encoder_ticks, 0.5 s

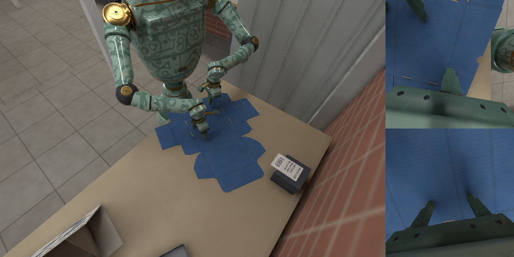R joints 60 24 -86 84 86 -80 2, 454 -76 16, 3 17 -99, 99 -15 0, 79. L joints 52 26 -80 111 86 -107 16, 337 51 62, -1 -10 -99, -99 14 0, 0. Torso joints 387. Base. Camera 917 -411 836, -50 30 -81, 54 84 -2
2736,2324,1071,3000,3025,1137,2075,79,2635,2343,1139,3309,3028,833,2233,0,387,0,0,2048

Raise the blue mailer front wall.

2726,2320,1070,2990,3016,1149,2065,80,2592,2355,1013,3447,2968,749,2430,0,386,0,0,2048
